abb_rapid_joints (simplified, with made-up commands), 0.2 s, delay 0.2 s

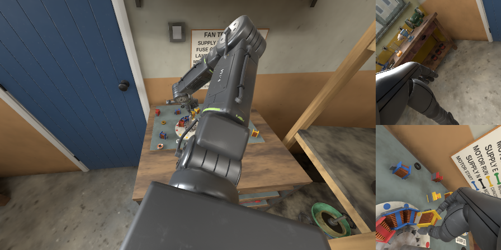R joints 17 122 -64 108 66 -58 101, 204 -663 948, -27 0 -96, 2 -100 0, 14, tips 13 21 104, 13 58 105, 6 37 53, -8 35 47, -18 34 43. L joints -30 128 25 121 78 -44 66, 504 262 1066, 0 0 -100, -100 0 0, 81, tips 13 10 103, 18 -89 104, 3 -90 105, -11 -90 102, -24 -88 86. Torso joints 731. Base. Head -75 43. Camera 74 -81 1406, 19 -71 -68, -97 -26 0
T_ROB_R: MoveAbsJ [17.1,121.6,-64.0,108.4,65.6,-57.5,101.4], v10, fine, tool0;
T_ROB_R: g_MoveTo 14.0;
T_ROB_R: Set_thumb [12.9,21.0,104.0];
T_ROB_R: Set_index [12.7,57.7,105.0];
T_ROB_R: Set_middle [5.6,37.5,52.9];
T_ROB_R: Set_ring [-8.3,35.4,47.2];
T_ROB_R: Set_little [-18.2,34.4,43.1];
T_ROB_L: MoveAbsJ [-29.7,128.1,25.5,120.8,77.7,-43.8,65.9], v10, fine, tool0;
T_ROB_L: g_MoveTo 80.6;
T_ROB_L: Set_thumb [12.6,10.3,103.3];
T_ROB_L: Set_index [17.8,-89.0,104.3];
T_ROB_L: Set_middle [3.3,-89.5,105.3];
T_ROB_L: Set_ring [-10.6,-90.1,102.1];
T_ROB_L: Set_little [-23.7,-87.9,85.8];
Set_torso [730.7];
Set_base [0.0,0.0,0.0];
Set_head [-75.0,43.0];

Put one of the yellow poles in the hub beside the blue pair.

T_ROB_R: MoveAbsJ [16.7,120.4,-64.5,108.2,64.2,-57.4,102.8], v30, fine, tool0;
T_ROB_R: g_MoveTo 0.0;
T_ROB_R: Set_thumb [12.8,29.1,102.5];
T_ROB_R: Set_index [13.5,50.1,103.4];
T_ROB_R: Set_middle [5.6,37.0,53.2];
T_ROB_R: Set_ring [-8.4,35.1,47.8];
T_ROB_R: Set_little [-17.7,34.0,43.4];
